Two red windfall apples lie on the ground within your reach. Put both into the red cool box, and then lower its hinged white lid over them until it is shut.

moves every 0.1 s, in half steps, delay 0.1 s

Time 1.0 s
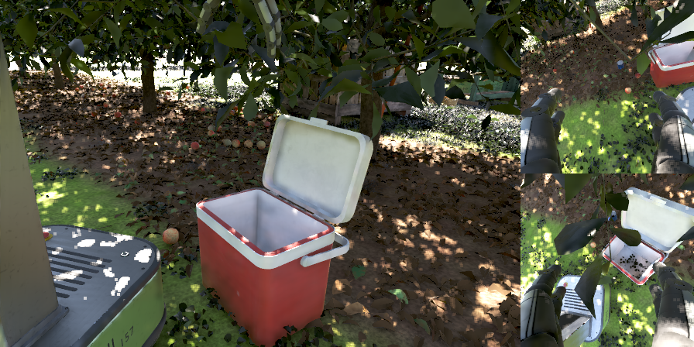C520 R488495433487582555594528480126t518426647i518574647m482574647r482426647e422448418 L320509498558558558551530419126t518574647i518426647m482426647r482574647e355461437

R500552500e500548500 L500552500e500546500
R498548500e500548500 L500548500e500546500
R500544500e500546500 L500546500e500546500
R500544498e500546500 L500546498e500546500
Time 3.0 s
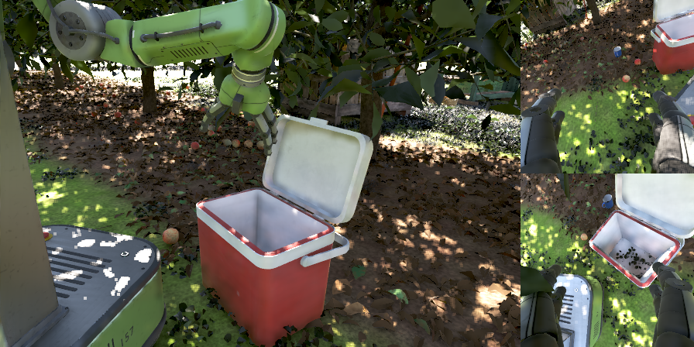C520 R488545433487582555594528480126t518426647i518574647m482574647r482426647e422496418 L320558498558558558551530419126t518574647i518426647m482426647r482574647e355509437

R500542500e500544500 L500544498e500544500
R500542500e500542500 L500542498e500544500
R498544500e500544500 L498544500e500544500
R498544500e500544500 L498544500e500544500
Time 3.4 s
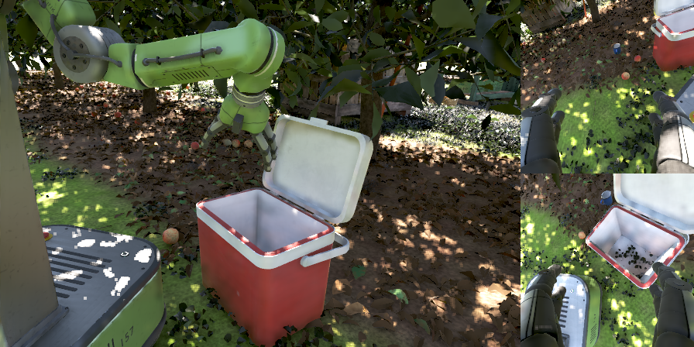C520 R488554433487582555594528480126t518426647i518574647m482574647r482426647e422506418 L320568498558558558551530419126t518574647i518426647m482426647r482574647e355519437

R500542500e500544500 L500542500e500544500
R500544500e500544500 L500544500e500544500
R500544500e500544500 L500544500e500542500
R500540500e500542500 L500540500e500542500
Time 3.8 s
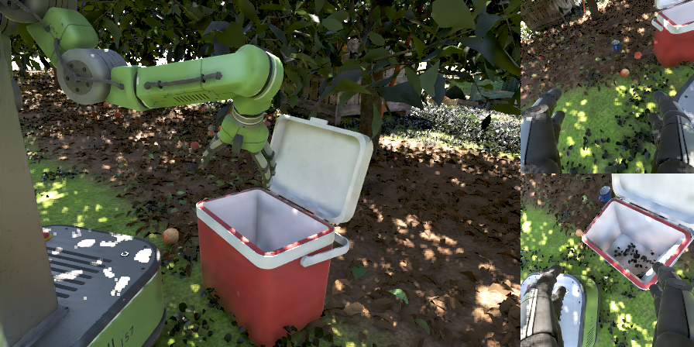C520 R488565433487582555594528480126t518426647i518574647m482574647r482426647e422518418 L320579498558558558551530419126t518574647i518426647m482426647r482574647e355531437

R500542500e500542500 L500542500e500542500
R500542500e500542500 L500544500e500542500
R500540500e500540500 L500540500e500542500
R500540498e500540500 L500540500e500542500
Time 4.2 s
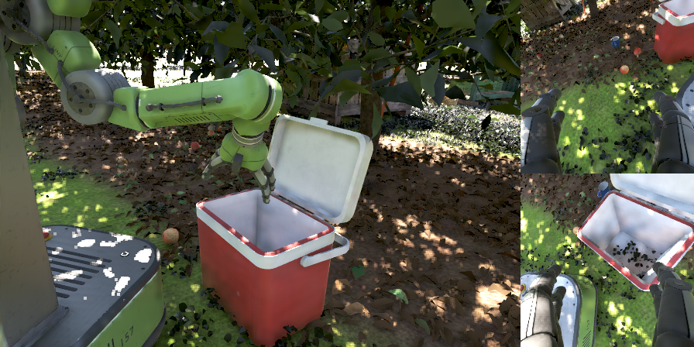C520 R488574433487582555594528480126t518426647i518574647m482574647r482426647e422527418 L320588498558558558551530419126t518574647i518426647m482426647r482574647e355540437

R500542498e500542500 L500540500e500542500
R500540500e500542500 L500540500e500540500
R500534500e500538500 L500536500e500538500
R500528500e500534500 L500530500e500536500
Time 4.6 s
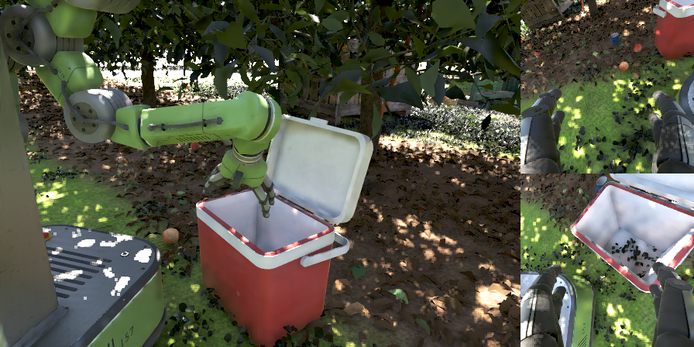C520 R488582433487582555594528480126t518426647i518574647m482574647r482426647e422535418 L320596498558558558551530419126t518574647i518426647m482426647r482574647e355548437

R500524500e500528500 L500522500e500530500
R498516500e500518500 L500516500e500520500
R498510500e500510500 L500510500e500510500
R500504500
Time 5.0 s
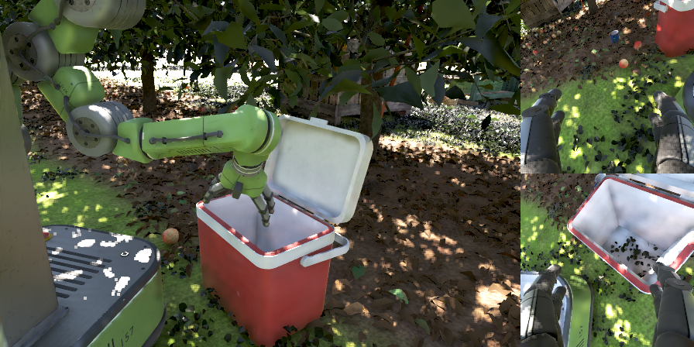C520 R488586433487582555594528480126t518426647i518574647m482574647r482426647e422539418 L320600498558558558551530419126t518574647i518426647m482426647r482574647e355553437

hold
hold
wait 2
R500504498498498500500
R500508496494496498500
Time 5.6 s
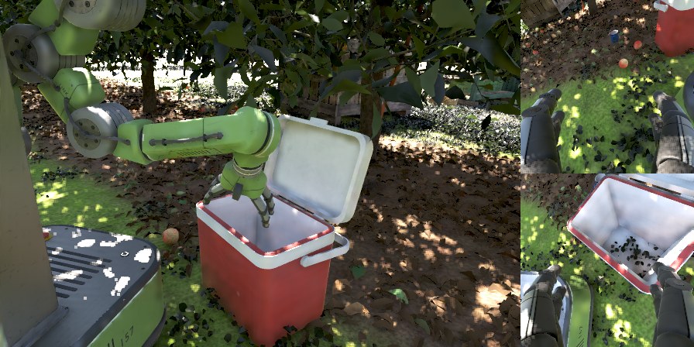C520 R488587433487582555594528480126t518426647i518574647m482574647r482426647e422540418 L320601498558558558551530419126t518574647i518426647m482426647r482574647e355553437

R503514490488492497500
R507520486484490495500
R509524482478486493500
R511528477472482491500
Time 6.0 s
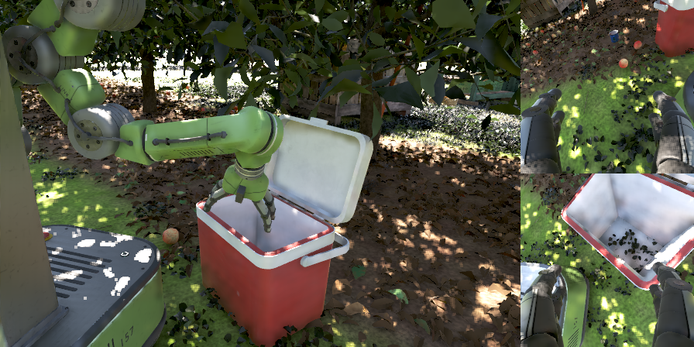C520 R489590431486587547596524484126t518426647i518574647m482574647r482426647e422540417 L320601498558558558551530419126t518574647i518426647m482426647r482574647e355553437

R517528473468478490500
R524528467465474488500
R530526463459468486500e514512495
R538520460455464484500e514516495
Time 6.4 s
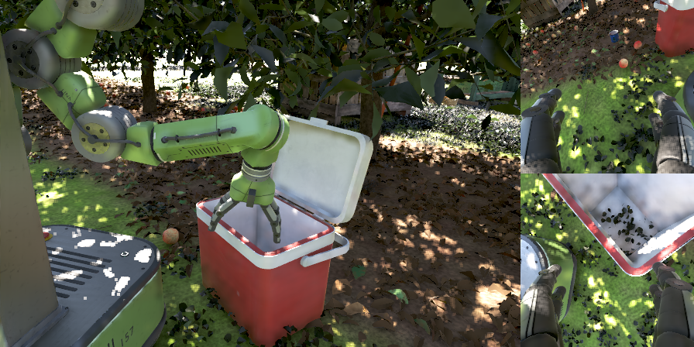C520 R493597424487597522599514496126t518426647i518574647m482574647r482426647e424541416 L320601498558558558551530419126t518574647i518426647m482426647r482574647e355553437

R550512460451462479500e516516497 Le500504500
R562500463449456477500
R573488474447448475500
R578478496449436475500
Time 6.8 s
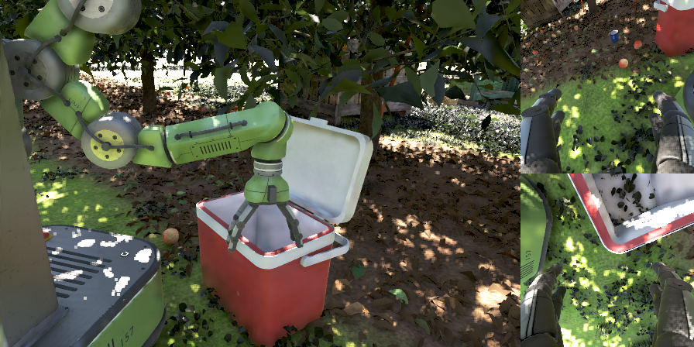C520 R505599415501599484597503524126t518426647i518574647m482574647r482426647e428544416 L320601498558558558551530419126t518574647i518426647m482426647r482574647e355553437

R572482532457418482500
R551494569470404492500
R523508593484398503500
R500516610492396510500
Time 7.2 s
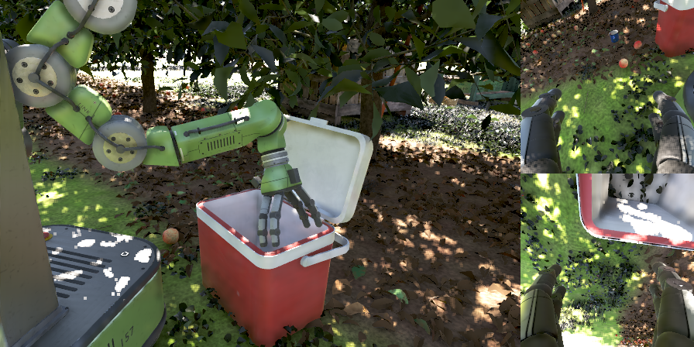C520 R519596426529590469558509581126t518426647i518574647m482574647r482426647e430546416 L320601498558558558551530419126t518574647i518426647m482426647r482574647e355553437

R483512631492392510500
R500500500500500500500
hold
hold
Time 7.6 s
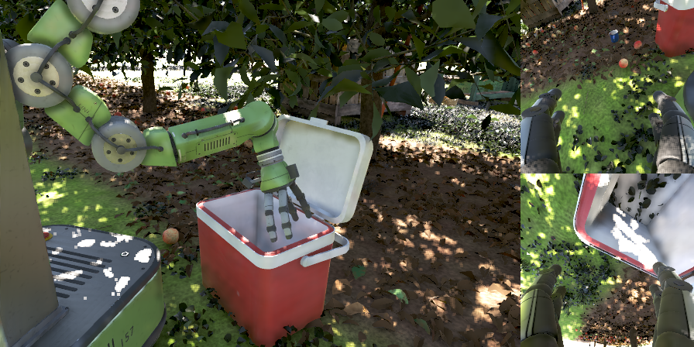C520 R519597431533590472543512590126t518426647i518574647m482574647r482426647e429546416 L320601498558558558551530419126t518574647i518426647m482426647r482574647e355553437

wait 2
R502498500
R524496505504498504500t500506500i500494500m500494500r500506500
R545492516508494508500t500512500i500488500m500488500r500511500
R554484545511488515500t500511500i500489500m500489500r500511500
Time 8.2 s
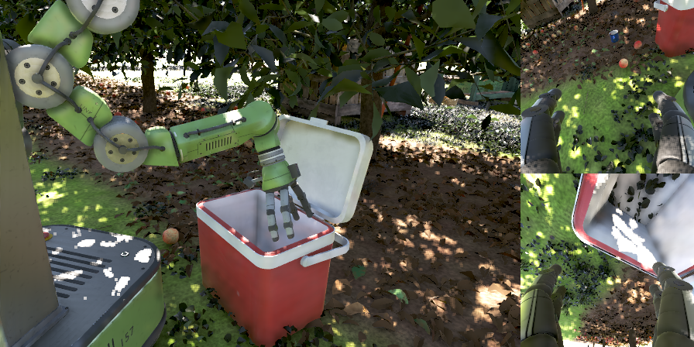C520 R521597432532591474542511590126t518427647i518572647m482573647r482428647e432546417 L320601498558558558551530419126t518574647i518426647m482426647r482574647e355554437

R544474572513486519500t500509499i500489499m500489499r500511499
R513470591511486519500t500506500i500496500m500496500r500504500
R479472599511488517500t500505500i500496500m500496500r500504500
R455476598511488515500t500498501i500494501m500494501r500506501
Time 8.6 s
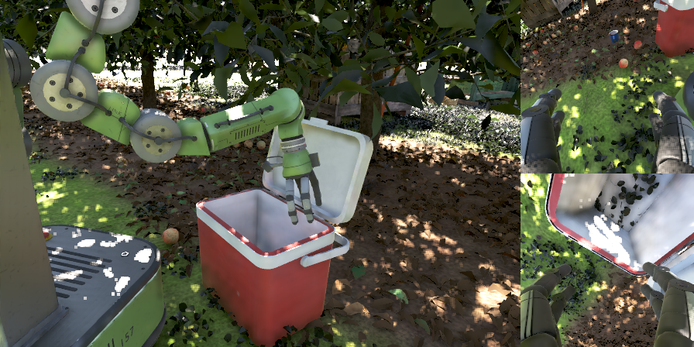C520 R529593446523596483532509594102t518441647i518558647m482558647r482441647e446542424 L320601498558558558551530419126t518574647i518426647m482426647r482574647e355553437

R447476595509488512500t500511502i500474500m500474500r500526500
R443478593509490512500t500500499i500499500m500498500r500502500
R439478593509490512500t500506500i500494500m500494500r500506500
R437480591509490514500t500497499i500512499m500512499r500488499e503482524
